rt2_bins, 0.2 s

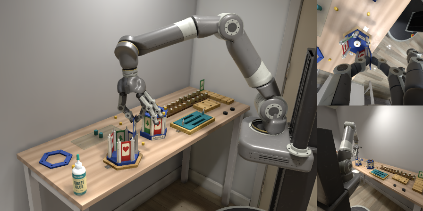R 586 233 207, -12 3 -99, -99 -11 12, 0, tips 0 -11 176, 30 103 173, 0 9 178, -30 95 176. Base. Camera 173 1352 788, 25 -88 -40, -96 -29 4

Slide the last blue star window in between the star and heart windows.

0 128 130 125 123 129 128 255 128 128 128 128 128 128 128 128 128 128 128 128 128 128 128
